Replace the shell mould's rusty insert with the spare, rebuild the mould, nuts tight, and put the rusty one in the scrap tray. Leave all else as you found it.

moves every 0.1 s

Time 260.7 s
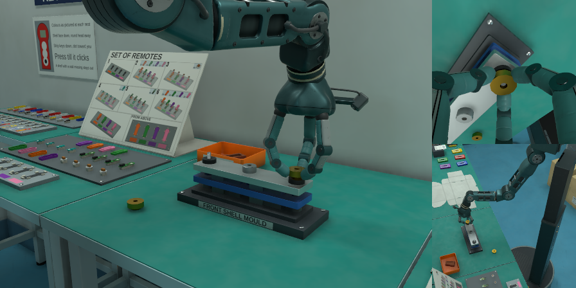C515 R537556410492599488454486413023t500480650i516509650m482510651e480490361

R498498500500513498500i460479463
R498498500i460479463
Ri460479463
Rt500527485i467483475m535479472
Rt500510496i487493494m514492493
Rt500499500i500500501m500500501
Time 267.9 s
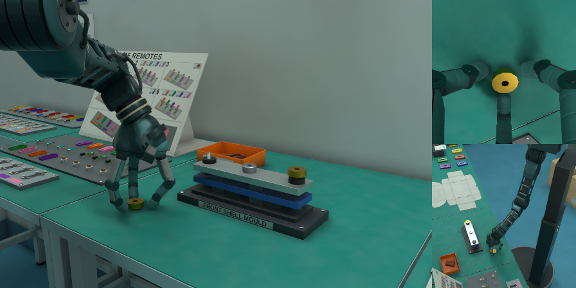C515 R466576426489599503402488518039t500472652i524514652m477513652e452495365

Rt500510498i487493495m512493495
Rt500524489i471483482m529483482
Rt500535478i459476465m541476465
Rt500534478i459476462m540477463
Rt500532479
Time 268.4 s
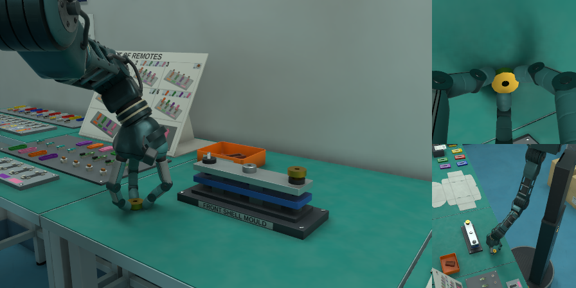C515 R466577426488599503402487517023t500481649i518511650m484509649e452495365

Rm539478464
Rm539478465
hold
hold
R501487500500498500500
R505472502500495500500
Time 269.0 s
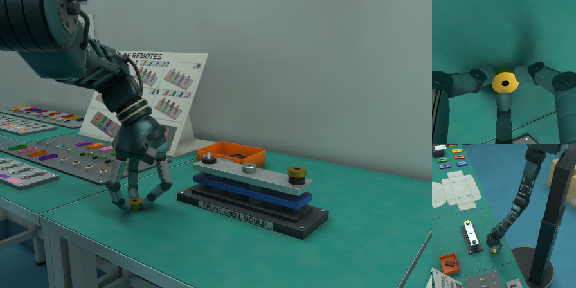C515 R465576426487599502402487517023t500481649i518511650m484509649e452495364

R517464507500485500500
R528464511499474499500
R534466514499469499500
R535469515500468499500
R535474515500468498500t500531480i458476462m539479465
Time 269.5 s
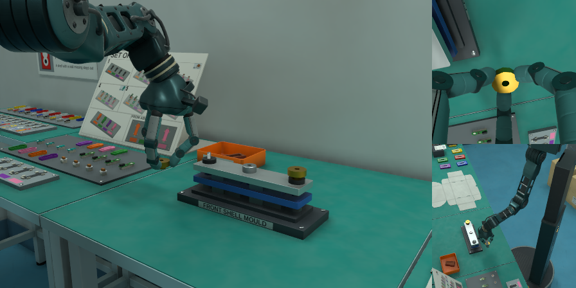C515 R478558430488599497403488479023t500481649i518511650m484509649e455495364

R534479514500468498500m539479465
R533487514500468498500m539479465
R533493513501469498500m539479465
R527500510501475499500m539479465
R520504508501482499500i458476461m540479465
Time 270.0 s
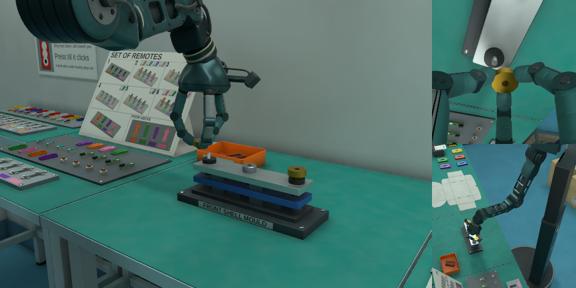C515 R497551438494599492432490427023t500481649i518511650m484509649e463493369

R511504504500490499500m540479465
Rm540479465
Rm540480465
Rm540480465
Rm540480465
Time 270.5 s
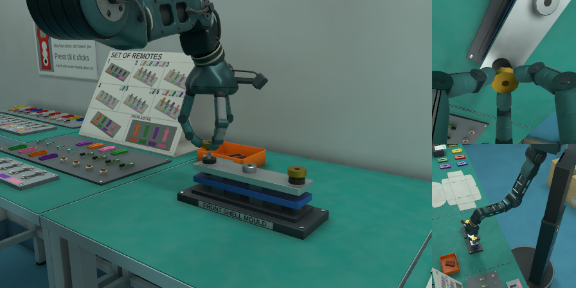C515 R500552439496600491439491421023t500481649i518511650m484509649e464492370

R499503500m540480465
R498505500500500501500i458477461m540480465
R498505500m540480465
R499505500m540480465
R500505500m540480465
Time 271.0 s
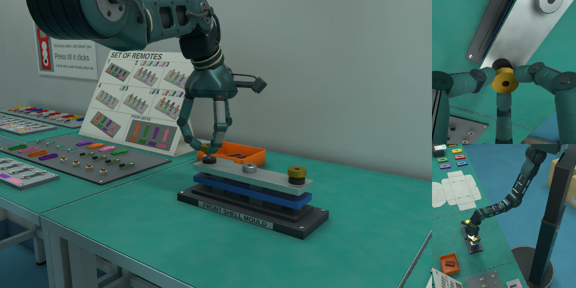C515 R499553439495600492439490421023t500481649i518511650m484509649e464492370

R500506500m540480465
R500507500m540480465
Rt501530481m540481465
Rm540481465
Ri458477461m540481465
R500506500i458477461m540481465
R500504500i458476460m540481465
R500501500m540481465
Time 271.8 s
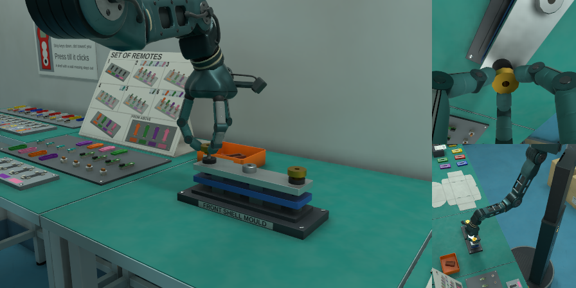C515 R499554439495600492439491421023t500481649i518511650m484509649e464492370

R500498500i457476460m540481465
R500496500i457476460m540481465
R500496500i457476460m540481465
Rt501530481i457476460m540481465
Rt501530481i457476459m540481465
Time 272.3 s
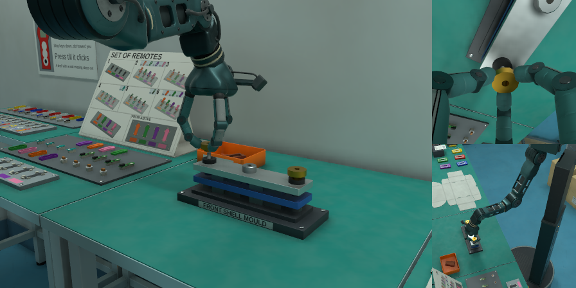C515 R499552439495599491439490421023t500481649i518511650m484509649e464492370

Rt501530481i457476459m540481465
R500500500t501530481i457476459m540481465
Rt501530481i457476459m540481465
R500501500t501530481i457476459m540481465
R501503500t501530481i457476459m540482465
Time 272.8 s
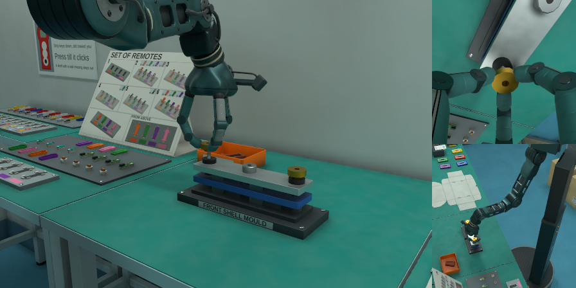C515 R499552439495599491439490421023t500481649i518511650m484509649e464492370

R501505500t501530481i457476458m540482465
R501506500t501530481i457476458m540482465
R500506500t501530481i457476458m540482465
Rt501530481i457476458m540482465
Rt501530481i457476458m541482465
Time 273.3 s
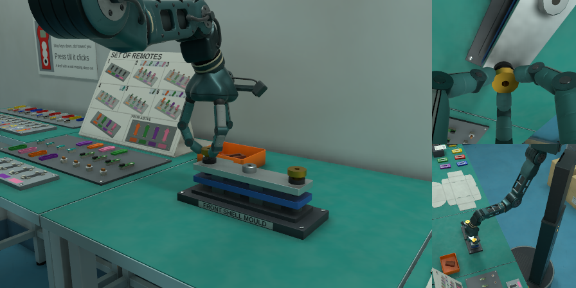C515 R499555439495599491439490421023t500481649i518510650m484509649e464492370

Rt501529481i457476458m541482465
Rt501529481i457476458m541482465
R500500500500503500500t501529481m541482465
R500500500500508500500t501529481i457476457m541482465
R501500499500515500500t501529481i457476457m541482465
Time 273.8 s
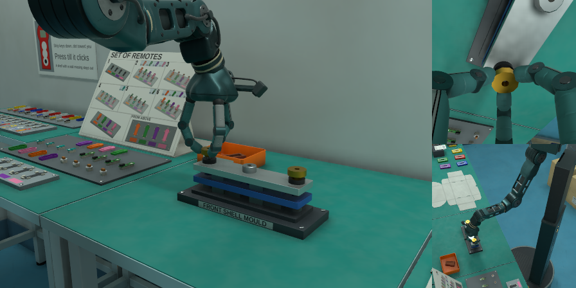C515 R499555439494600492433490426023t500481649i518510650m484509649e464492371

R501500499500522500500i457476457m541482465
R501500499499531500500i457476457m541482465
R502500499499543500500i457476457m541482465
R502500498500551500500i457476457m541482465
R502500498500554500500t501529482i457476457m541482465
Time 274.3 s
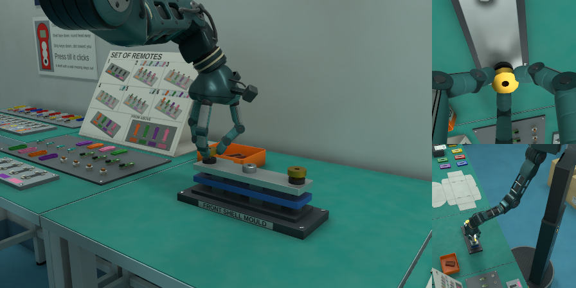C515 R500555439490599498401490490023t500481649i518510650m484509649e465489376

R502500498499554500500t501529482i457476457m541482465
R502500497499554500500t501529482i456476457m541482466
R501500497500554501500t501529482i456476457m541482466
R501500497500554501500t501529482i457476457m541482465
R501500496499555501500t501529482i456476457m541482465
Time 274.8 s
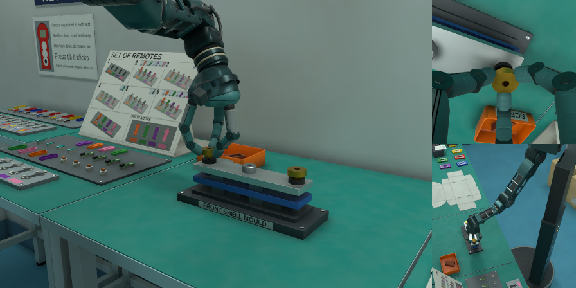C515 R500555439492599507430489571023t500481649i518510650m484509649e469481387

R500500496499555501500t501529482i457476457m541482465
R500500496499554501500t501528482i457476457m541482465
R500500496500554501500t501528482i457476458m541483465
R499500496500554501500t501528482i457476457m541483465
R499500496500555501500t501528482i457477458m541483465
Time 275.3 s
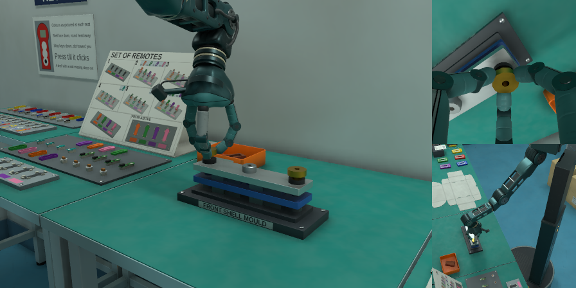C515 R500555439502599510531489594023t500481649i518511650m484509649e476474393

R499500497500555502500t501528483i457477458m541483466
R498500497501555502500t501528483i457477459m541483466
R498500497501555501500i457477458m541483465
R498500498501555501500t501528483i457477458m541483466
R498500498501555501500t501528483i457477459m541483466
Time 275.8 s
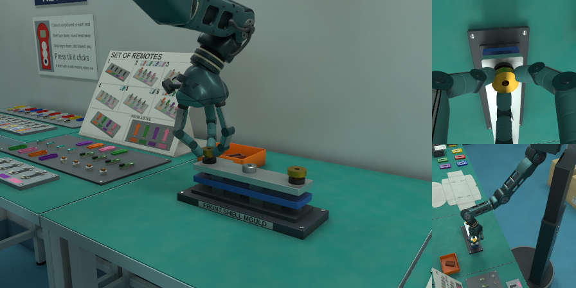C515 R499555438509599505594489534023t500481649i518511650m484509649e478479386

R498500499501555501500t501528483i457477459m541483466
R498500499501554501500t501528483i457477458m541483466
R498500499501555501500t501528483i457476457m541484466
R499500500501555501500t501528483i457477458m540484466
R499500500501555500500t501528483i457477458m540484466
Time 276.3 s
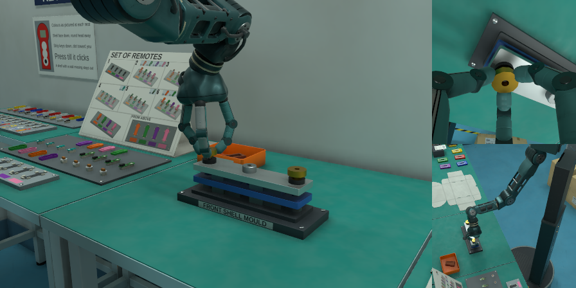C515 R499555439508599494573490432023t500480649i518511650m484509649e473487375

R499500500501555500500t501528483i456476457m541484466
R500500500501555500500t501528482i456476456m541484466
R500500500501555500500t501528483i456476457m541484467
R500500500501554499500t501528482i456476456m541484466
R501500500501542499500t501528482i457476456m541484466
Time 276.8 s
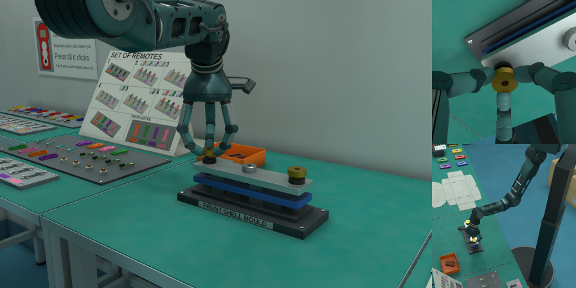C515 R499555439500599489484490402023t500480649i518510650m484509649e467492369

R500500500501521499500t501528483i456476456m541484466
Rt501528483i456476456m541484466
Rt501528483i456476456m541484466
Rt501528483i457476456m541484466
Rt501515493i473486483m523490487
R500500499t500499500i499500500m501500500
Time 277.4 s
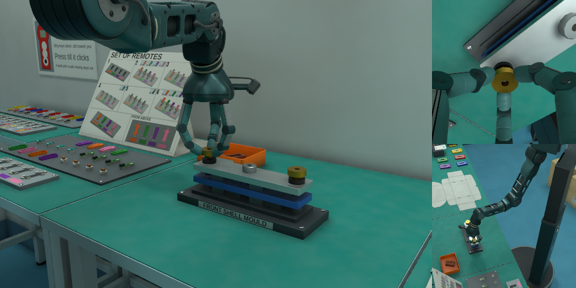C515 R499555439499600490474490404024t500480650i518511650m483510650e465492369

R501500498500498500500i501500500m499500500
R501501498500496500500t500499500
R501501498499484500500t500499500i501501500m499500500
R501501498499465501500t500498500i502501500m499501500
R501500499499452501500t500497499i503502500m498501500
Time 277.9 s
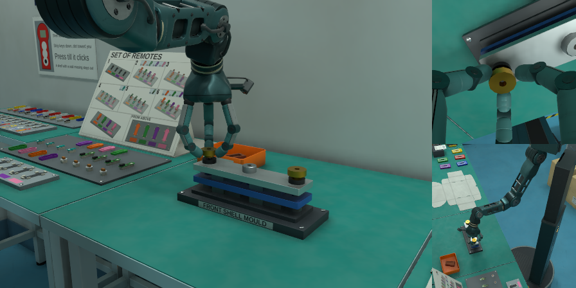C515 R499556438502599489509489401031t500475650i521512650m481511650e467492369

R500499500500448500500
R500499501500447500500
R499500500499447500500
R500499501499447500500t500499501i502501501m497502501
R500499500499447500500t500497502i503502501m495503501
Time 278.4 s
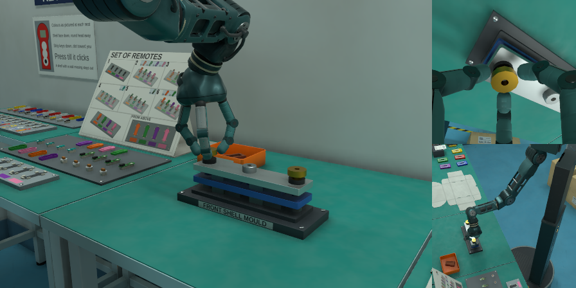C515 R499555438511599494587488452036t500473650i523514651m478513650e473487377

R500499500500447500500t500496503i504502502m495503502
R500500500500447500500m496503502
R500500499500448499500t500498501i502501501
R500499499500448499500
R500499500500447500500t500499500m499501500
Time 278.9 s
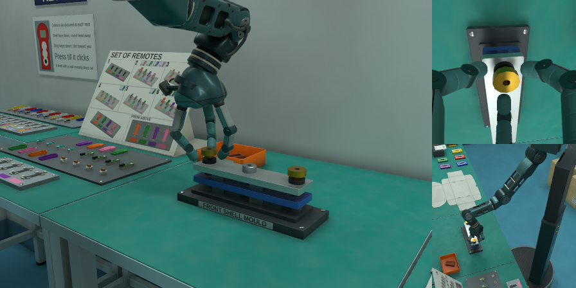C515 R499555438512599507588486545045t500469652i527515652m473515653e477480386

R501500500500447500500
R501500500500447500500
R500500500500447500500
R500500500500447500500
R500500500500447499500
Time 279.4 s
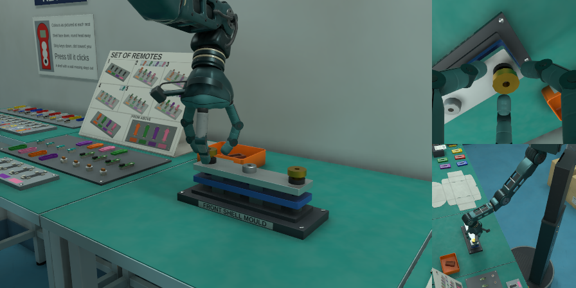C515 R500555438501599514511486598046t500469652i527515652m473516652e475477390

R500500500500448499500
R500500500500447499500
R501499500500447500500
R500500500500447500500
R500500500500447499500
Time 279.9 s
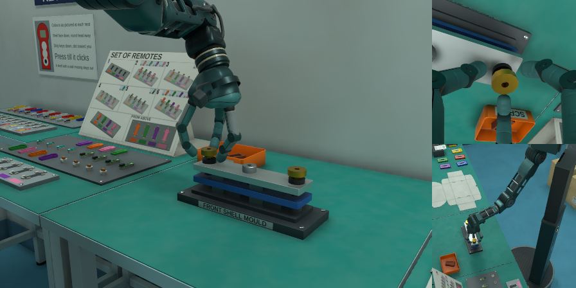C515 R500555439489599509425486564046t500469652i527515652m473516652e469483385

R500500500500447499500
R500500500500460499500
R500500500500480500500
hold
hold
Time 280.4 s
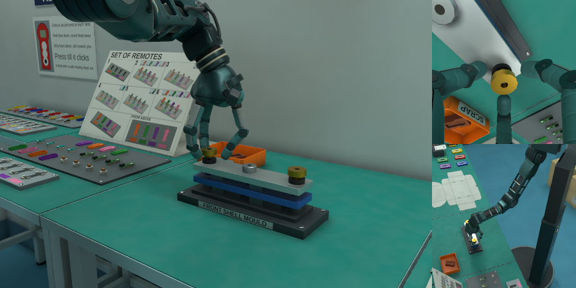C515 R500555439487599503403487523046t500469652i527515652m473516652e466487380

hold
hold
R499500499500501500500t500505500i496498500m505497500
R499500499500502500500t500511500i491495500m509495500
R500500500500503500500t500510497i488493496m513493496
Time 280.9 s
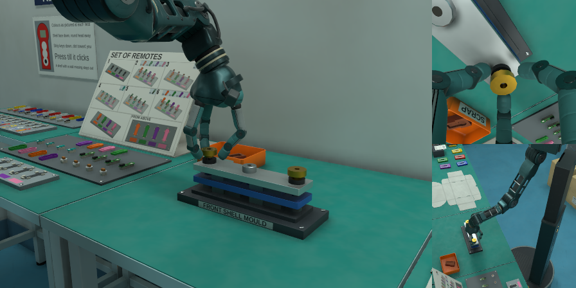C515 R500555438487599503404487525033t500476652i522513652m478513653e466487380

R500500500500503500500t500501500i499500500m501499500
R500500500500504500500t500499500i499499501m499500500
R500500499500508500500t500512496i487493495m516491493
R500500499500525500500t500526487i470482480m532481479
R499499499500542500500t500530482i466480472m537478471
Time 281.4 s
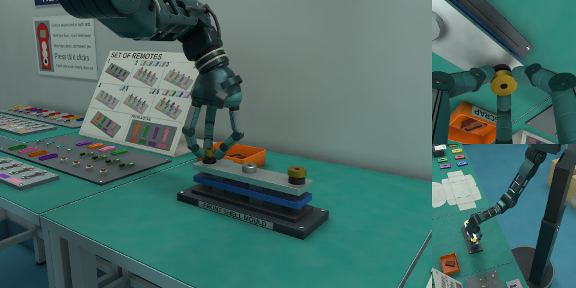C515 R500556438488599506410487542025t500479651i516509651m481511652e467485382

R499499499500551500500t500526485i471483477m534481475
R500499500500553500500t500523487i473484480m533481476
R500498500500553501500t500524486i471484478m535480474
R501498500500552501500t500528483i467481473m538478469
R501499500500552501500t500531480i464480468m542476463
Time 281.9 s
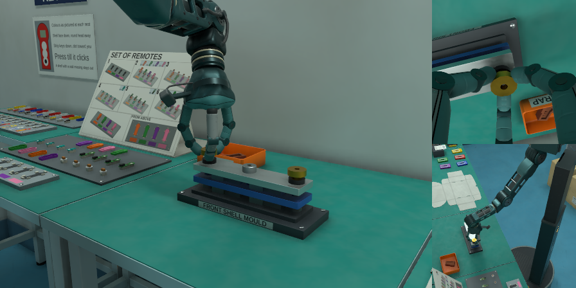C515 R499556439499599514492486599023t500481650i515509650m481511651e472479389

R501498500500553500500t500532479i462479466m543475461
R501498499500553500500i463479466
R502498499500553501500
R502498499500553501500i463479467m542476462
R502498498500553501500
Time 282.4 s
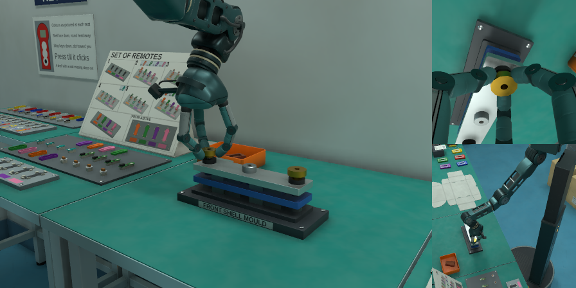C515 R499556439510599508577487562023t500481650i515509650m481511651e477477390

R502498498501553500500
R501498498501553500500
R501498497501554500500
R501498497501554501500t500531480i463480467
R501498497500553501500i463480467
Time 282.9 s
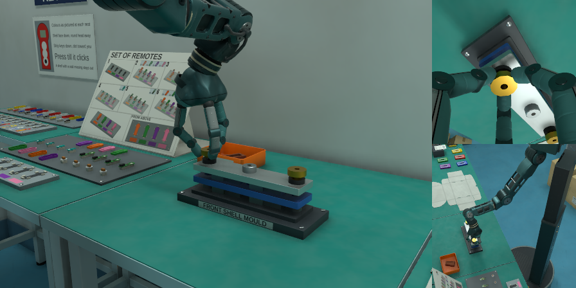C515 R499556440512599496595487471023t500481650i515509650m481511651e476483381

R501498496500553500500i463480467
R500498496501554499500i463480467
R500498496501554499500i463480468
R500498496500553500500i463480467
R499498496500553500500i463480467
